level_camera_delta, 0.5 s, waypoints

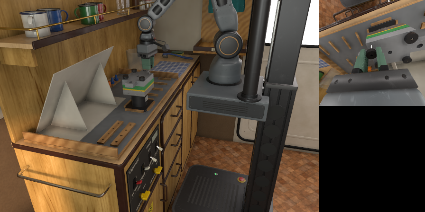R -59 343 1139, 0 100 0, -42 0 -91, 24. Base. Camera 1341, -1 44 90, 100 2 0

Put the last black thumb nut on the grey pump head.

R500513500500500501493 B500500500
